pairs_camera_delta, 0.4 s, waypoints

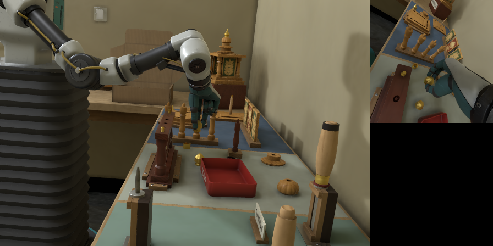R 37 2 1015, -7 97 24, 36 -20 91, 20, tips 15 30 124, 24 65 125, 6 65 125, -10 43 56, -22 42 51. Base. Camera 1117, 7 -97 -23

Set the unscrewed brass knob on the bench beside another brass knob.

position x=+2 y=+68 z=+16 rotation rx=-0.3 ry=+0.5 rz=-0.3 grip=-15 thumb thumb_x=+1 thumb_y=+16 thumb_z=-5 index index_x=-1 index_y=-7 index_z=-2 middle middle_x=+0 middle_y=-8 middle_z=-3 ring ring_x=+0 ring_y=+0 ring_z=+0 little little_x=+0 little_y=+0 little_z=+0 | base forward=+0 left=+0 turn_left=+0.0
